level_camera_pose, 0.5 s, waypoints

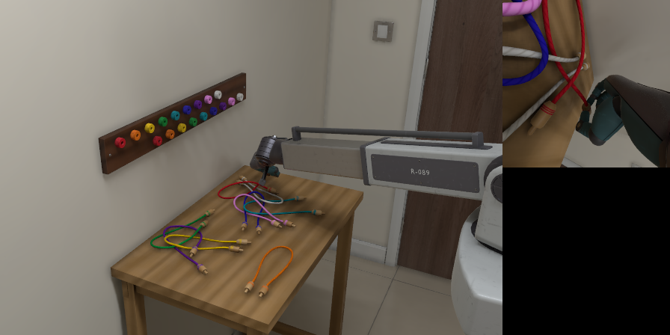R 76 750 1596, 53 67 52, -75 7 66, 0, tips 18 35 103, 19 60 104, 7 34 81, -8 30 73, -17 32 65. Base. Camera 784, 0 42 91, 100 -1 0
R519687649553567552425507566000t500500500i500500500m500500500r500500500l500500500 B500500500

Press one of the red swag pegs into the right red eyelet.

R524653647539568562414503551000t500506497i501491496m500498492r500498493l500499494
